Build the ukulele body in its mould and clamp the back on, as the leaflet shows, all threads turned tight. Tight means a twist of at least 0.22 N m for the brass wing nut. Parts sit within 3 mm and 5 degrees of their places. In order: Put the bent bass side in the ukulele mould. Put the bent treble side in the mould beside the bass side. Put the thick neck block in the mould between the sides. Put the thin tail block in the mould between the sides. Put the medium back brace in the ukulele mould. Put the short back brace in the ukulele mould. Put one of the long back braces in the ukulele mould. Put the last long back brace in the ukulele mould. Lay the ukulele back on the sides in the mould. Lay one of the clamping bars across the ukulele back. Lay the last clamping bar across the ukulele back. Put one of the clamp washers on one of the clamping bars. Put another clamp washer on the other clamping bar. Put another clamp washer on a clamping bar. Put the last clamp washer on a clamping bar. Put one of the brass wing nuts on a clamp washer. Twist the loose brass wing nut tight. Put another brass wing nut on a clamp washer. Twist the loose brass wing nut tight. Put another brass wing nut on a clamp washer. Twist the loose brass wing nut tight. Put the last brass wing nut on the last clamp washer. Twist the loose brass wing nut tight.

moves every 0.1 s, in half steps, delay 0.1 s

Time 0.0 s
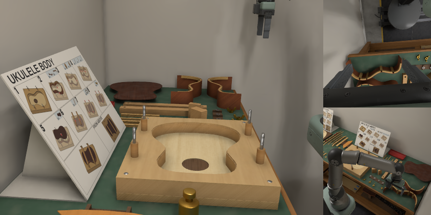C518 R604535584500600500491500400110e641458503

hold
R490510503500506500500
R476524506500516500492
R452546515500530500500
R431566522500544500483
R417582525500554500500
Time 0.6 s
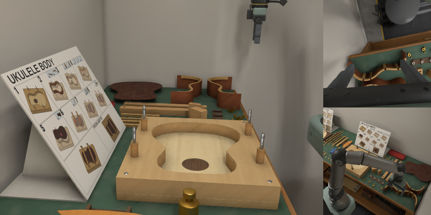C518 R597542586500600500474500403088e638459507

R410586527500558500481
R410588527500558500500
R409588529502560501481
R412588526502558501500
R417586523502554501484
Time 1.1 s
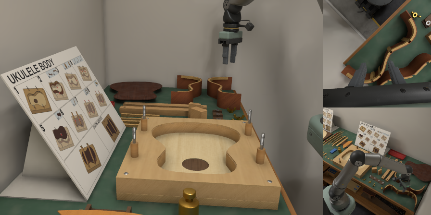C518 R572566594501600500427500431047e621468524

R440576519502538501500
R471562511502518501500
R494538504
R500516500499502502500
hold
